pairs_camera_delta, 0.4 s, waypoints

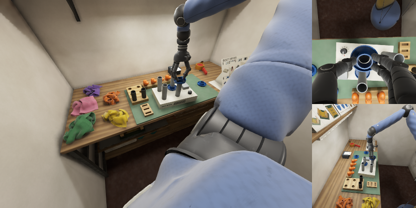R 177 -196 761, 5 83 55, -95 21 -23, 37, tips 0 -30 177, 15 29 178, -15 30 178. Base. Head -46 44. Camera 630, 0 -72 -70

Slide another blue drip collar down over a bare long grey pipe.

position x=+4 y=+9 z=-1 rotation rx=+7.6 ry=-1.5 rz=+1.6 grip=-15 thumb thumb_x=+0 thumb_y=+15 thumb_z=-4 index index_x=+0 index_y=-13 index_z=-3 middle middle_x=+0 middle_y=-12 middle_z=-3 | base forward=+0 left=+0 turn_left=+0.0
